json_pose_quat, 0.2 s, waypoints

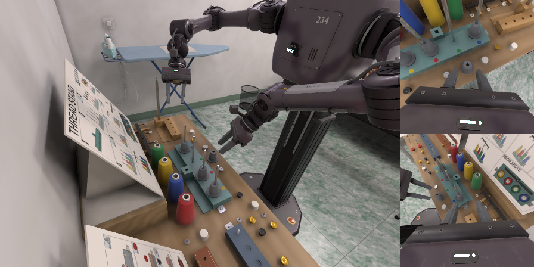R 513 -190 196, 31 59 -74, 89 -46 0, 43. L 401 -5 70, 51 -29 -81, -49 -87 0, 43. Base. Camera 766 429 539, -42 -69 -60, -88 48 7
{"right": {"position": [0.513, -0.190, 0.196], "rotation": [0.186, -0.797, -0.487, -0.306], "gripper": 0.043}, "left": {"position": [0.401, -0.005, 0.070], "rotation": [0.077, 0.919, -0.243, 0.300], "gripper": 0.043}, "base": [0.000, 0.000, 0.000]}

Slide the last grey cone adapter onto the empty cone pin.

{"left": {"position": [0.410, -0.011, 0.057], "rotation": [0.076, 0.919, -0.243, 0.300]}}
